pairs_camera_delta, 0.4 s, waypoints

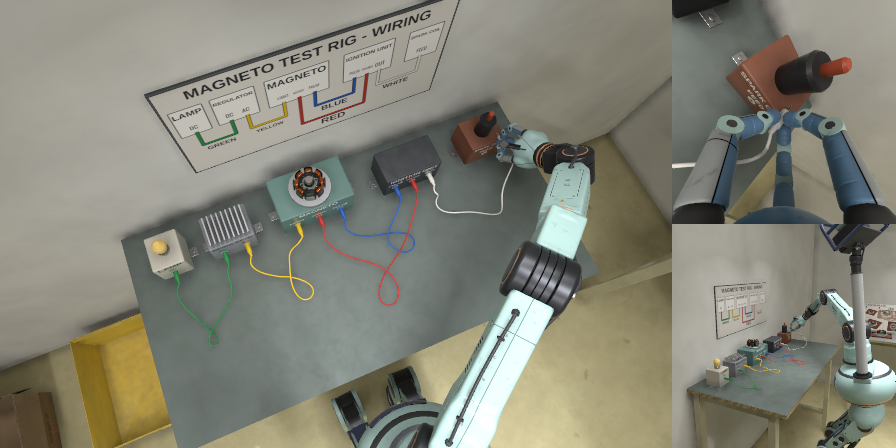R 439 -219 1199, -28 -39 88, 67 -73 -11, 7, tips 0 -13 146, 7 4 144, -12 7 146. Base. Camera 2003, 1 -32 -95

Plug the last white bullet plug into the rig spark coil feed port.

position x=-3 y=-2 z=+15 rotation rx=+0.1 ry=+0.0 rz=+0.1 grip=-4 thumb thumb_x=+0 thumb_y=+2 thumb_z=-1 index index_x=-1 index_y=-1 index_z=+0 middle middle_x=+2 middle_y=-2 middle_z=-1 | base forward=+0 left=+0 turn_left=+0.0
